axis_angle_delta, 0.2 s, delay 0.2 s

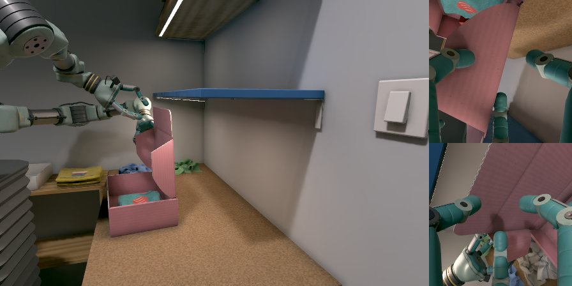R 548 167 333, 84 10 -53, -53 -7 -85, 49, tips 0 -33 147, 28 16 147, -28 16 146. L 588 305 191, 19 -75 -63, 55 61 -57, 64, tips 0 40 146, 35 -20 146, -35 -20 147. Base. Camera 584 -784 385, 23 96 -17, 97 -23 1

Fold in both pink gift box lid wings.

right position: 1.1 0.0 0.2; rotation: -0.05 0.08 1.00 1.0; gripper: 4.9; thumb: 0.0 0.0 0.0; index: -0.1 0.0 0.0; middle: 0.1 0.0 0.0
left position: 0.0 0.0 0.0; gripper: 6.4; thumb: 0.0 0.0 0.0; index: -0.1 0.0 0.1
base: 0.0 0.0 0.0
